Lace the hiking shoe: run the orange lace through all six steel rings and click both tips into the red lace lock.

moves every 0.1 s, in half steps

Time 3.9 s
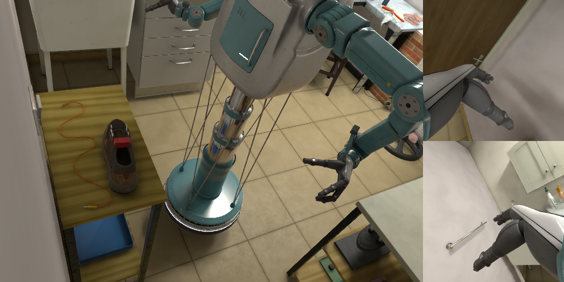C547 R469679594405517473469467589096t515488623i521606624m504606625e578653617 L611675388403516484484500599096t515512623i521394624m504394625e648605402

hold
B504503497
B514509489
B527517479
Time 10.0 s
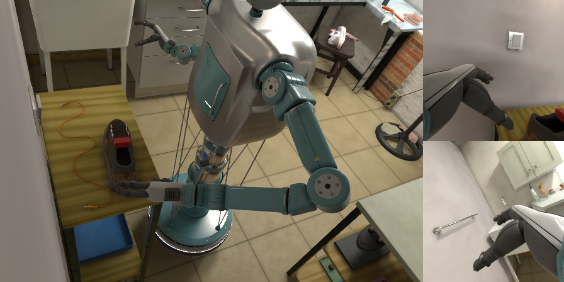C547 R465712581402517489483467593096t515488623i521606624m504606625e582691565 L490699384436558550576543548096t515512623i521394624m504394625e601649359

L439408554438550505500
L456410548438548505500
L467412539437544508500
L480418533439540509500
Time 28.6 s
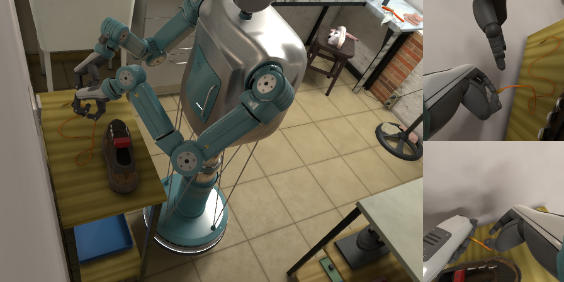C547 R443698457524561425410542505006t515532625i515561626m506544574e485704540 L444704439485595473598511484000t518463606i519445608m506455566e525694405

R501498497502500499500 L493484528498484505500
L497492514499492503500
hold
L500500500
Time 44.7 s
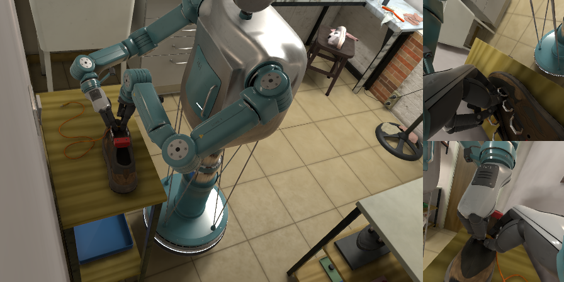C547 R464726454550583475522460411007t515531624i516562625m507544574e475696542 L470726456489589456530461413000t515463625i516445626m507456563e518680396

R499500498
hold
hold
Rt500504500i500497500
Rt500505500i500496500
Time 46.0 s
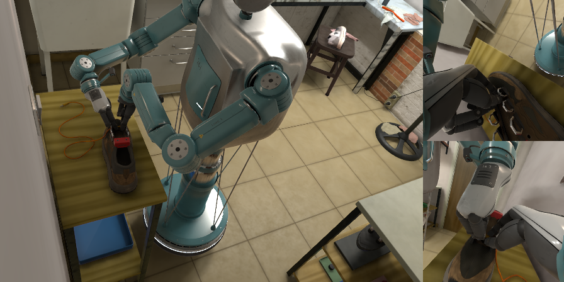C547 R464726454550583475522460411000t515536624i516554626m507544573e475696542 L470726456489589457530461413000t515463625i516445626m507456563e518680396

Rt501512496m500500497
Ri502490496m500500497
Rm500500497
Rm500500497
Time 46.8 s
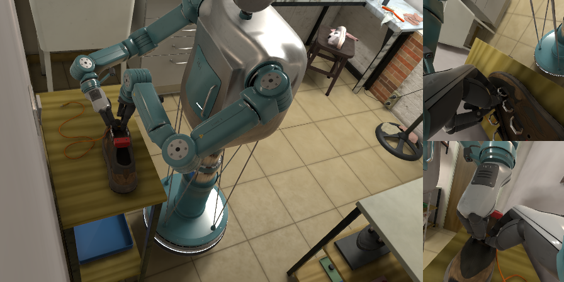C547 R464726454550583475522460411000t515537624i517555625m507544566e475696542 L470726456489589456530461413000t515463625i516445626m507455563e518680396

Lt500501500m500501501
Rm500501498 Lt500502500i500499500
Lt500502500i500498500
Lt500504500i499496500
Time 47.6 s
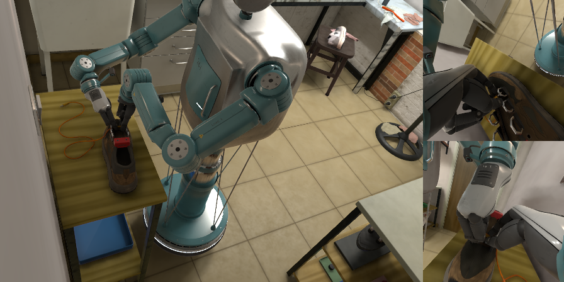C547 R464726454550583475522460411000t515537624i517555625m507545564e475696542 L470726456489589457530461413006t515469624i515438625m507457570e518680396

Lm500500502
Lm500500502
L498490505m500500502
L496474512m499500502
L500466517m499500502
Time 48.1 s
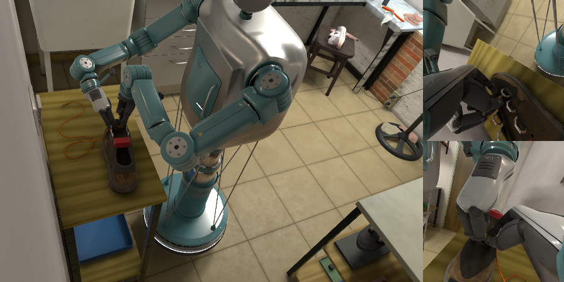C547 R464726454550583475522460411000t515537624i517555625m507545564e475696542 L469722458489589457530461413006t515469624i515438625m506457573e517679397

L507468519m500499502
R507502502 L518482515
R514502503 L529498509
R522502507502500499500 L530516500
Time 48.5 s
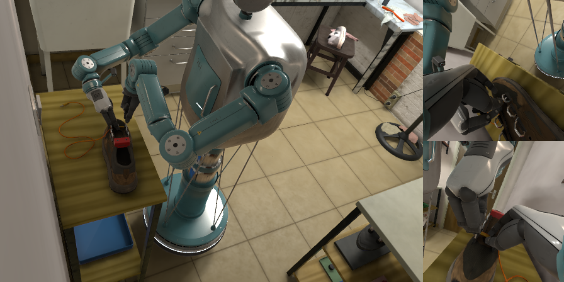C547 R466726455550583475522460411000t515537624i517555625m507545564e476697543 L474720460489589457530461413006t515469624i515438625m507456574e516678398

R524502506 L520528491
R522502507 L510532486
R515500505 L505528485
R510500503 L504518492
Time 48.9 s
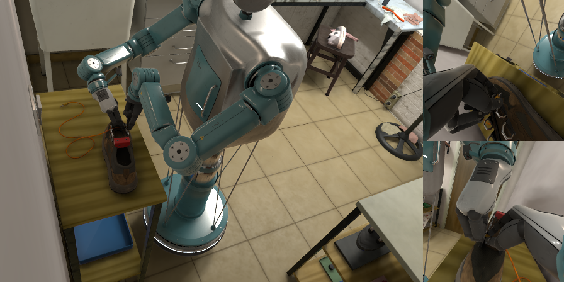C547 R470726456550583476522461411000t515537624i517555625m507545564e477698546 L476725458489589456530461413006t515469624i515438625m507456574e519681395

hold
hold
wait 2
Lt500496500i500505500
hold
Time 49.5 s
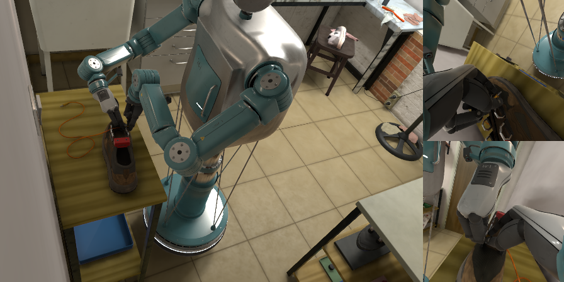C547 R470726456550583476522461411000t515537624i517555625m507545564e478698546 L476726458489589456530461413003t515467624i516440626m507456574e520682395

Lt500496500i500505500
Lt500496500i501505500
Li501505500
Lt500501500i500502500
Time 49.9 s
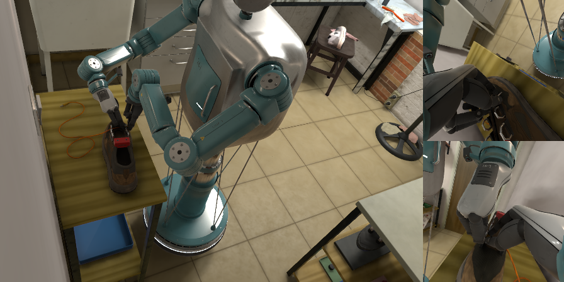C547 R470726456550583476522461411000t515537624i517555625m507545564e478698546 L476726458489589457530461413000t515464624i516444626m507456574e520682395

Lt501496499i501505498m500500499
Lt501492497i501508496m500500497
Lt501491497
Lt501491497i501508497m500500497
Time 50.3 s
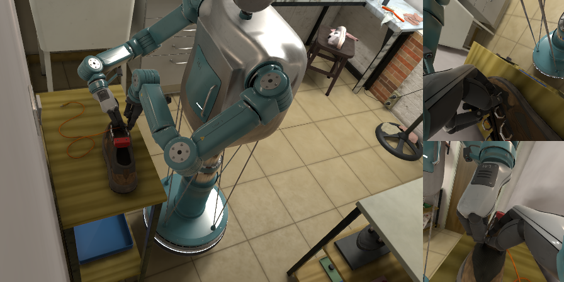C547 R470726456550583476522461411000t515537624i517555625m507545564e478698546 L476726458489589456530461413000t515463624i516445625m507456572e520682395

Lm500500497
Lm500500497
Lm500500497
Rm500500499
Rt501506498i501494498m500500502 Lt501492498m500500497
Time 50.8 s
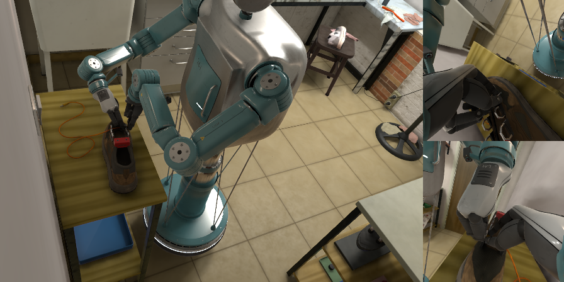C547 R470726456550583476522461411000t515537624i517555625m507545563e478698546 L476726458489589457530461413000t515463624i516445625m507456568e520682395

Rt500499500i499502500m500499507 L499500498
Rt500495500i499506500m499499509 Lm500500497
R498496501t500495500i499507500 L503500501
R491482505t500496500m500500505 L520500508m500499498
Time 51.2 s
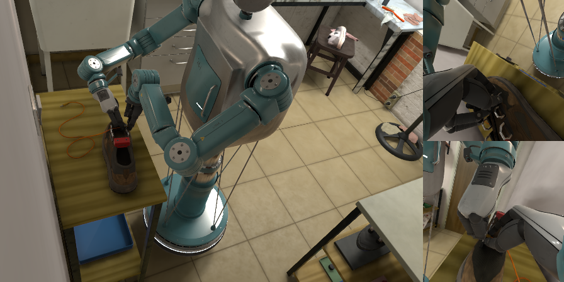C547 R470726456550583476522461411004t515534624i516560625m506544572e478698546 L476726458489589457530461413000t515463624i516445625m507456565e520682395

R485464512496500499500i499502500m500500502 L540500511501504497500
R486450516485502501500m500500501 L553496511503510490500
R493444515474504503500 L557488511506512481500
R500446511467506503500 L551472507511510473500
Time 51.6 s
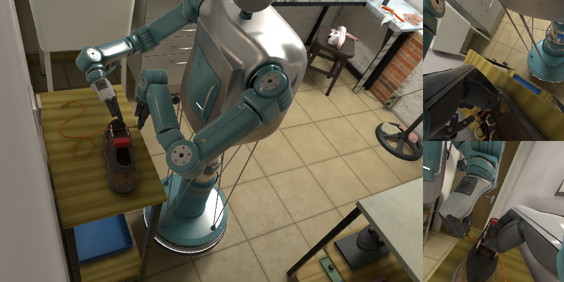C547 R467716458549581467521452415006t515532624i515562625m506544574e477698550 L486725460493591459523461411000t515463624i516445625m507455564e521683394

R503452508463506503500 L539458503517504470500
R506458504463504503500 L526444495525500474500
R508462504463504503500 L516436492531498480500
R510462503465504502500e527518511 L510432488533496486500
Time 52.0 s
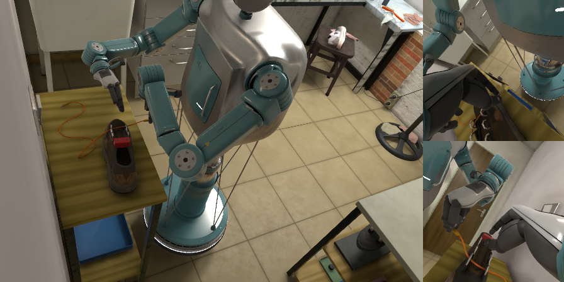C547 R468707459545570445520432429006t515532624i515562625m506544574e483702554 L493714460509596475515474405000t515463624i516445625m507455564e523681390

R510462503463504503500e528518507 L508432487535496490500
R510460503463504505500 L505434483536494489500
R511458502464502507500 L503434484536494489500
R516456503466500512500 L503436484536494489500
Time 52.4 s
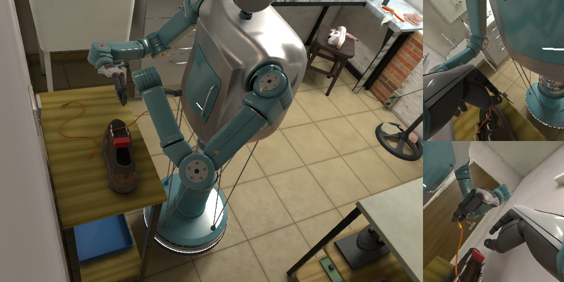C547 R470697459541555427521417449006t515532624i515562625m506544574e489705555 L495700458517599501517498402000t515463624i516445625m507455564e529681383

R518452504467500514500 L501436485536494489500
R519450506468498518500 L502436487534494488500
R520448508469496520500 L502438489533494484500
R522448507472494523500 L502440489531494480500
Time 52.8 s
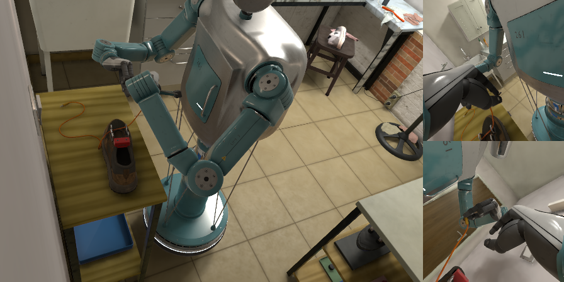C547 R474687459536542417533411469006t515532624i515562625m506544574e493708553 L496686456525593526523520405000t515463624i516445625m507455564e533681380

R524446506473494525500 L500442489530494478500
R524446508475494526500 L501442491530494477500
R524448508475494526500 L502446493529494475500
R524450508478494527500 L502448495527494473500
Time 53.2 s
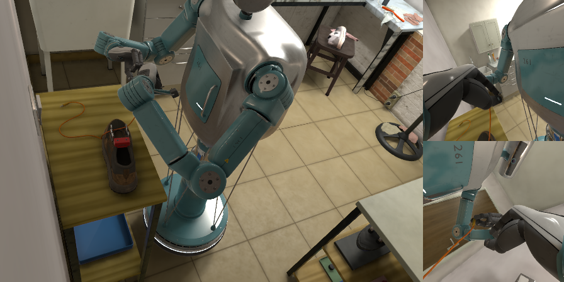C547 R479675461532532411550415487006t515532624i515562625m506544574e493708550 L496674455538580546532536412000t515463624i516445625m507455564e535682379

R524450508479494529500 L501450497526496472500
R525448510481494530500 L501452497524496472500
R525450510482494532500e474486492 L501456497523496470500
R524450508482494532500 L504458499523496470500
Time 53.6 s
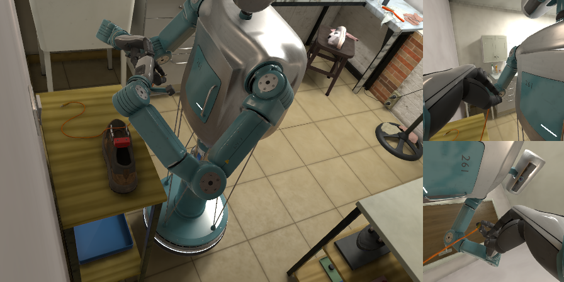C547 R484664463530527408568427501006t515532624i515562625m506544574e489706548 L497663455551561560543543420000t515463624i516445625m507455564e535683380

R524450508484494531500 L502458499523498468500e504504501
R524450508484494531500 L503460501521498469500
R525452510484494531500 L503460501521498469500
R525452510484494531500 L504462501521498469500
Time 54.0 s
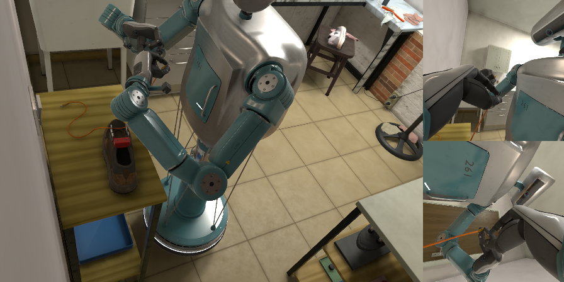C547 R489654464528522407583446512006t515532624i515562625m506544574e483703545 L498653455561538569554544428000t515463624i516445625m507455564e536685380

R525450510484494531500 L504462501520498467500
R525448510482492532500 L504460501520498467500
R525448510482492532500 L505460502521498469500
R524450508484494531500 L505460502521498469500
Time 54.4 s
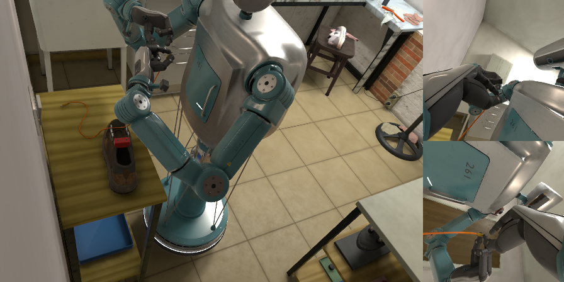C547 R493644466528518406592466520006t515532624i515562625m506544574e476697540 L499645455566516573563541434000t515463624i516445625m507455564e538687381

R522454507487496528500 L505460502521498469500
R519464506489496523500 L505466502518498474500
R513474506491496516500 L504476501512498481500
R508486504 L503488501
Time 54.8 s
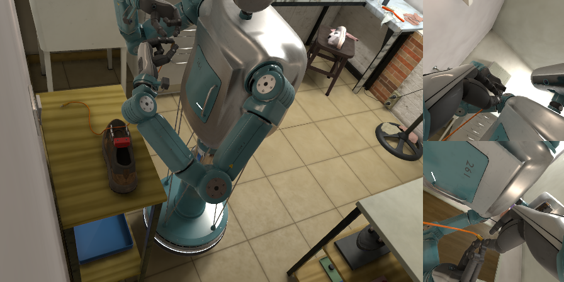C547 R498635468528514405596487526006t515532624i515562625m506544574e469690535 L500636456566492575572535440000t515463624i516445625m507455564e541690382

hold
L500500500502500499500
hold
hold
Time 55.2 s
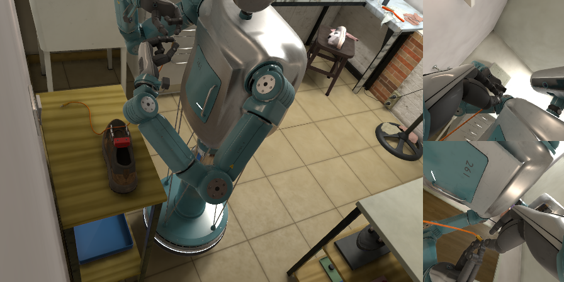C547 R498634468528514405596488526006t515532624i515562625m506544574e469690535 L500635456566490575573534441000t515463624i516445625m507455564e541690382

hold
hold
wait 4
R503508490499500504500
R506518481500500506500
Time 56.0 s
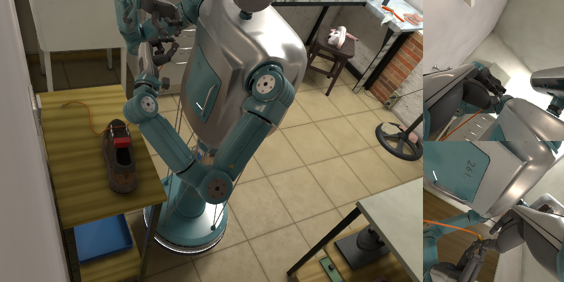C547 R499635467528514405596490526006t515532624i515562625m506544574e469690535 L500635456566490575573534441000t515463624i516445625m507455564e541690382

R508522476500500506500
R509522473500500506500
R508516476
R507508483
